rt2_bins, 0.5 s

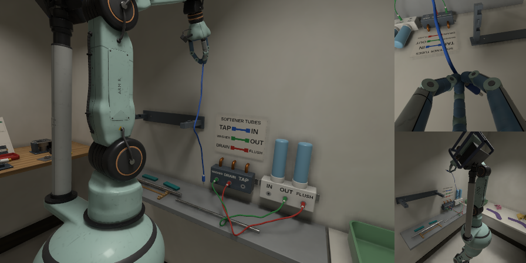R 416 -18 683, 49 3 -87, 52 79 33, 0, tips 0 -7 147, 9 4 147, -6 1 147. Base. Camera -346 -463 542, 84 51 -19, 52 -85 4

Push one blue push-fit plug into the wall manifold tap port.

0 143 37 126 109 126 115 172 128 128 128 128 128 128 128 128 128 128 128 128
